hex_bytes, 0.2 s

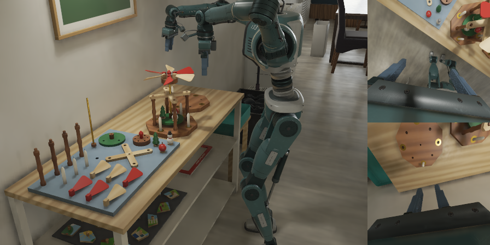R -99 517 2102, -14 99 7, -45 0 -89, 31. L 77 455 1497, 0 100 0, 11 0 99, 110. Base. Camera 1613, -1 42 91, 100 3 0

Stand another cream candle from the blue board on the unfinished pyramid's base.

7E084D7028097FD849B8B800800800800800800000800800800
